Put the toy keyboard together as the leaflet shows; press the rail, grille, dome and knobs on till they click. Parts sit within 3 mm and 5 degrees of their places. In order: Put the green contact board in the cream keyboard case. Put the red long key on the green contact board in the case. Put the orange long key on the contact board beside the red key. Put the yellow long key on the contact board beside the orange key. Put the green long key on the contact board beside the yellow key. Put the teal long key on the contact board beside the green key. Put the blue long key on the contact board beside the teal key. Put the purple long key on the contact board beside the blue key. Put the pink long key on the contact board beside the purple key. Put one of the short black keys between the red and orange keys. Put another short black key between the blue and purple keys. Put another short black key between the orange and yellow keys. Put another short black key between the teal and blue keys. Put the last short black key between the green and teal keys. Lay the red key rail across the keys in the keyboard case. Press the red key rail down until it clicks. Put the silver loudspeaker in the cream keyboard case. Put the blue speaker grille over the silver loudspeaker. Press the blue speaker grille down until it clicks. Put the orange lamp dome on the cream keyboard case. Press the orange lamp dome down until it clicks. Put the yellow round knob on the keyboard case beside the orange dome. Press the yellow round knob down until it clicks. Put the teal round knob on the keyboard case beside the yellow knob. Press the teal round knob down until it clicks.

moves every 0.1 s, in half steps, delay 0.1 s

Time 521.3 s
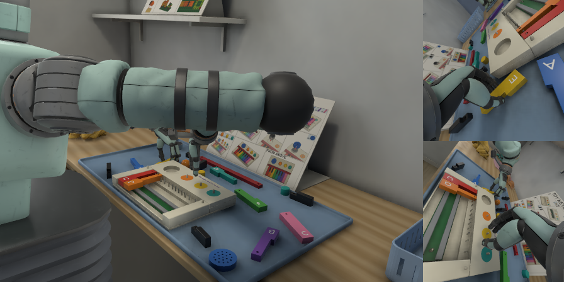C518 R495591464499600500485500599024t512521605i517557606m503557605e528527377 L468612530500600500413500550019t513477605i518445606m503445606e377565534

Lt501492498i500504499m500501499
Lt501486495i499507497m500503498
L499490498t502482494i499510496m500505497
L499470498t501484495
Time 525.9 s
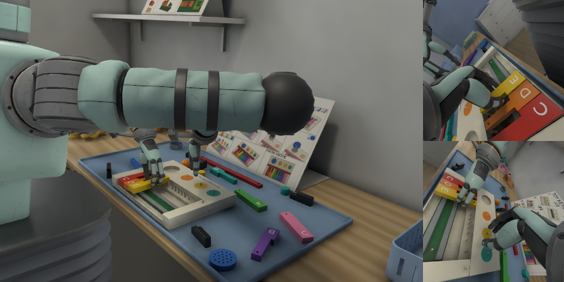C518 R495591464499600500485500599024t512521605i517557606m503557605e528527377 L464607477499600497435502576021t513478605i518444606m503443605e386571530

Li500497500m500499500
hold
R501496497500502500500 Li499500500
R517496488500508500500 L497490499e501504497
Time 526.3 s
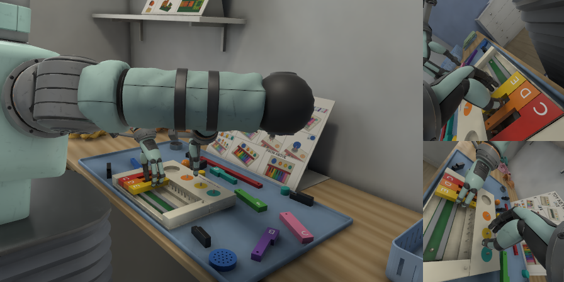C518 R495591464499600500485500599024t512521605i517557606m503557605e528527377 L464607477499600497435502576027t512480605i518440606m503441605e386571530

R535498480500516500500 L499480498
R555498469500526500500 L505468496500496500500
R571498461500534500500 L518460496500490500500t500502500i500498500m500498500
R580498456499538498500 L549468494500470500500t500503500i500497500m500497500
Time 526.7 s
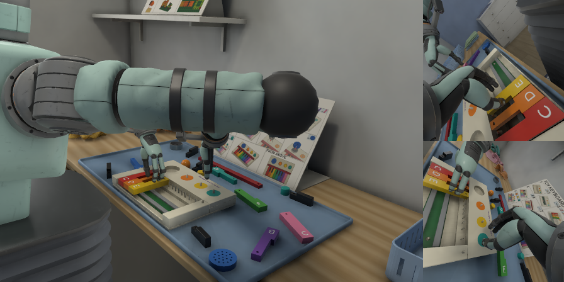C518 R505591459499600500500500600024t512521605i517557606m503557605e528526370 L465602477499600497433502574027t512480605i517441606m503441605e387570530

R586500454499540498500 L582482491500452500500
R588498453500540500500 L597492488502442499500
R586498454500540500500 L602496489502440499500e580514456
R586498454499540498500 L602496489501438497500e581514447
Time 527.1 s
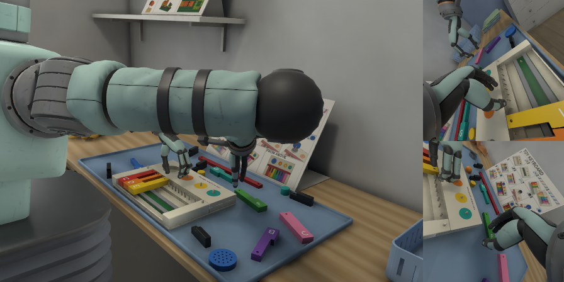C518 R524591449499600501530500595024t512521605i517557606m503557605e526523358 L483599476499600497411500546032t512483605i517438606m503438605e400569527

R586498454499540498500 L602498489504438499500e584508442
R584496455499538498500 L602498489504438499500
R584498455499538498500 L602496489504438499500
R579498458499538498500 L602496491504438499500
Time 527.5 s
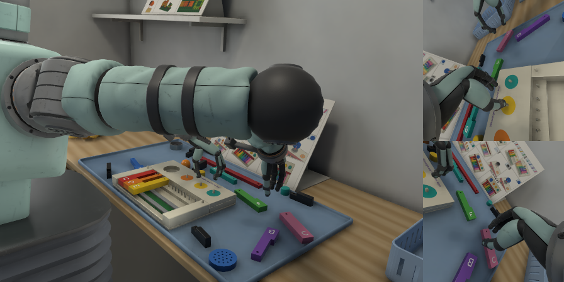C518 R541591440499600501554500584024t512521605i517557606m503557605e523521350 L503599473499600498400499507032t512483605i517438606m503438605e418570515

R570496464499534498500 L600498489501440497500
R555496471499526498500 L594508489501442497500
R539496478499520498500 L582518491504448499500e573450410
R520496489 L549528494504468499500e548456443
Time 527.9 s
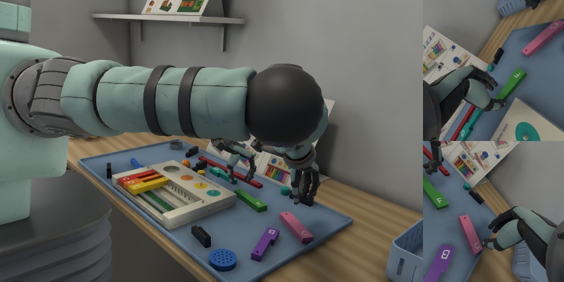C518 R558591431500600500574500567024t512521605i517557606m503557605e522521348 L527601471499600499409498458032t512483605i517438606m503438605e437564496

R505496496 L516530499e519478476
R496496501500500500500 L501518502e506492494
L497504503
hold
